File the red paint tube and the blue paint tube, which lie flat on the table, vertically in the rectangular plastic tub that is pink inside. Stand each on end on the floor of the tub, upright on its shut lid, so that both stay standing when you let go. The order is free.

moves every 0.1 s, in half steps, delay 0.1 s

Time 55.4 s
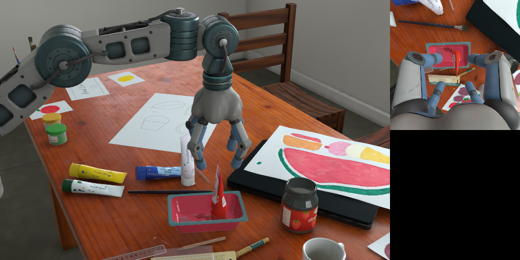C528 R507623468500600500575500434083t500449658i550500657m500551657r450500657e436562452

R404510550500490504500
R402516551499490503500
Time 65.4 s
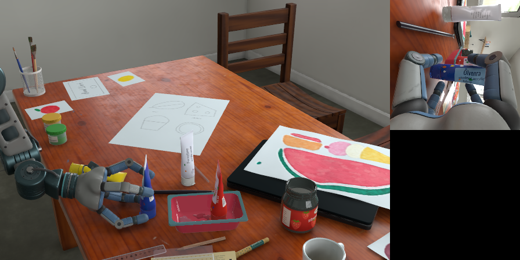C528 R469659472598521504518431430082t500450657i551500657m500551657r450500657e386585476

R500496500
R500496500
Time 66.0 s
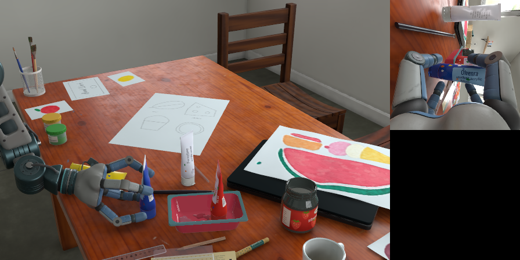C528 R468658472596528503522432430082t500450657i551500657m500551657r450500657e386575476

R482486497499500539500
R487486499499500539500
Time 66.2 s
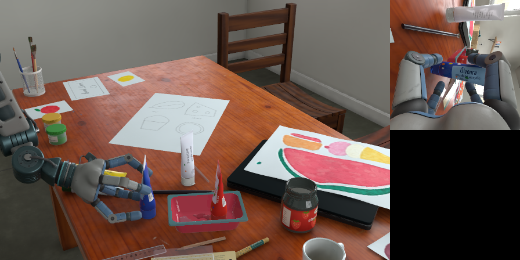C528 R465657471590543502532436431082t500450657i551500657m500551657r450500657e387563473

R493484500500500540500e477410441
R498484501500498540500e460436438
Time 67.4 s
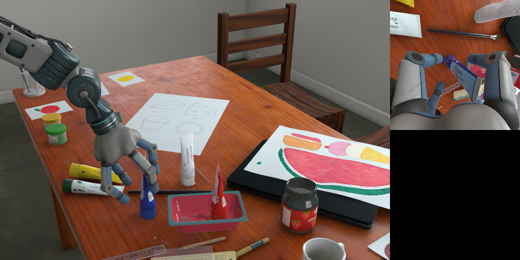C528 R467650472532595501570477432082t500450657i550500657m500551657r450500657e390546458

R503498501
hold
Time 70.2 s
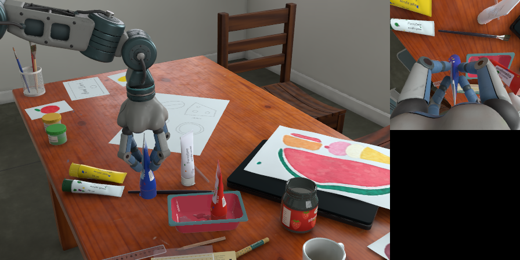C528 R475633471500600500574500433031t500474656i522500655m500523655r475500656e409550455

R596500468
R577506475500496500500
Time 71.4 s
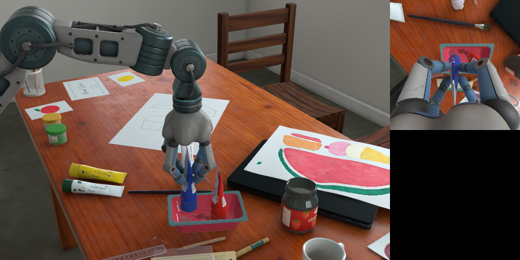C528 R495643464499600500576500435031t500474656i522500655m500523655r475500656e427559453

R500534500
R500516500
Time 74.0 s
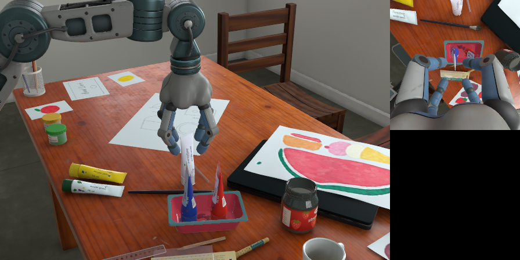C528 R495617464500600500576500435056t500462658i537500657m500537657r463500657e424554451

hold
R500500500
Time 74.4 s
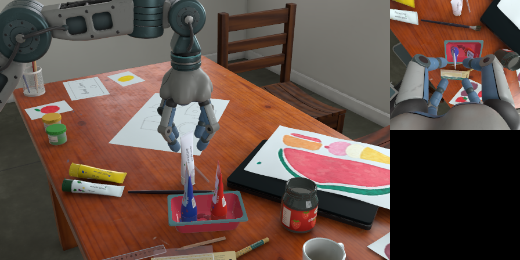C528 R495616464500600500576500435056t500462658i537500657m500537657r463500657e425554451

hold
hold
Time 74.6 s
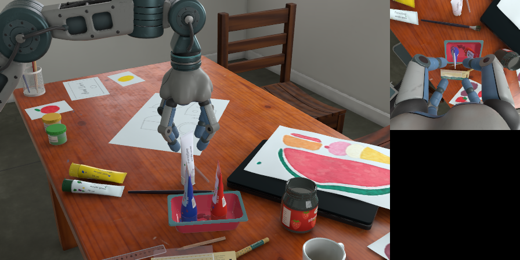C528 R495616464500600500576500435056t500462658i537500657m500537657r463500657e425554451

hold
hold
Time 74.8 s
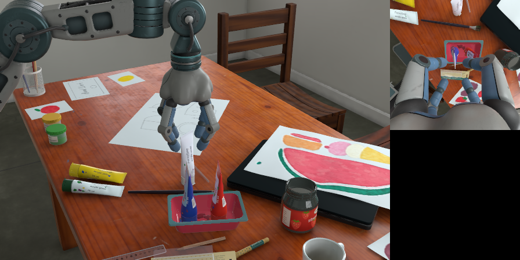C528 R495616464500600500576500435056t500462658i537500657m500537657r463500657e425554451

hold
hold
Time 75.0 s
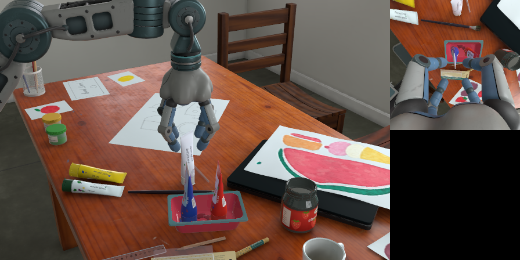C528 R495616464500600500576500435056t500462658i537500657m500537657r463500657e425554451

done
